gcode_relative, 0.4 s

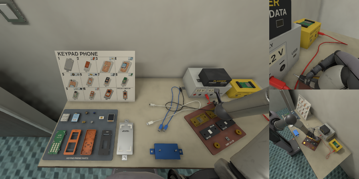R 442 -473 48, 62 -1 -79, -2 -100 -1, 0, tips 13 33 103, 15 43 104, 6 38 53, -8 36 47. Base. Camera 126 -3 587, 61 0 -79, 0 -100 0

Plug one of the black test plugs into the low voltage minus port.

G91 G1 X-0.7 Y-0.1 Z-0.7 A-0.2 B0.2 C0.1 S0.0
